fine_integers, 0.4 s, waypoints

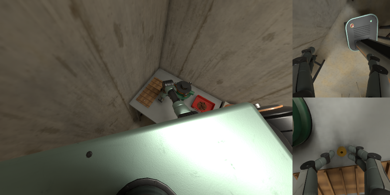R 460 -261 26, 0 0 -100, -56 83 0, 33, tips 0 -26 145, 12 24 147, -12 25 147. L 70 275 53, 0 0 -100, -27 -96 0, 126, tips 0 75 146, 12 -74 147, -12 -74 147. Base. Camera 111 -14 867, 42 -10 -90, -23 -97 0
46043,-26075,2558,9232,-30026,28,3291,0,-2553,14513,1151,2447,14661,-1152,2450,14659,6994,27533,5325,-31116,4258,2,12610,0,7497,14555,1152,-7362,14674,-1151,-7388,14679,0,0,0

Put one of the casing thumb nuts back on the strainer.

46017,-26138,1734,9240,-30042,47,3302,0,-2581,14520,1151,2441,14620,-1152,2439,14612,6986,27534,5323,-31106,4258,8,12610,0,7516,14544,1151,-7410,14652,-1152,-7399,14671,-8,-6,-1
